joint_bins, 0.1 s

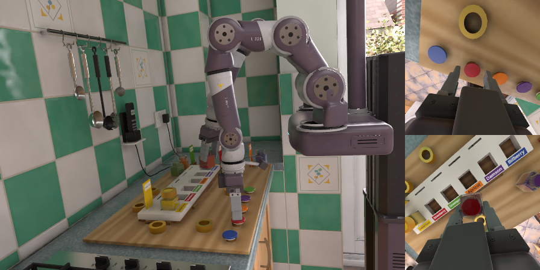R joints -30 26 33 93 -41 23 93, 455 -27 155, 28 -14 -95, -44 -90 0, 49. L joints 11 30 41 115 0 -6 1, 306 237 57, 1 0 -100, 21 -98 0, 56. Torso joints 882. Base. Camera 122 1064 443, 30 -94 -18, -95 -29 -10

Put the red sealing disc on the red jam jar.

123 144 116 115 141 132 102 107 128 128 128 128 128 128 128 152 128 128 128 128
